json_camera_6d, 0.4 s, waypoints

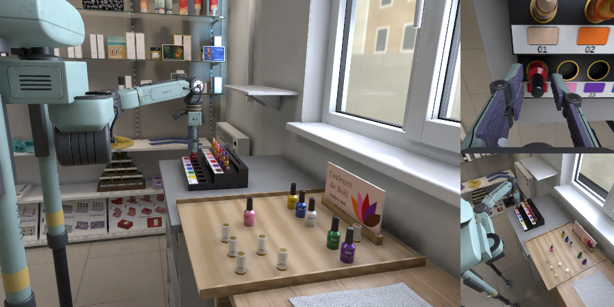R -149 -28 1382, -2 97 25, 21 25 -95, 35. Base. Camera 402, 2 -97 -25
{"arm": {"position": [-0.149, -0.028, 1.382], "rotation": [0.978, -0.032, 0.206, 0.208, 0.248, -0.946], "gripper": 0.035}, "base": [0.000, 0.000, 0.000]}

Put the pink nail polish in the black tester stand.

{"arm": {"position": [-0.147, -0.061, 1.370], "rotation": [0.978, -0.032, 0.206, 0.208, 0.248, -0.946], "gripper": 0.035}, "base": [0.000, 0.000, 0.000]}
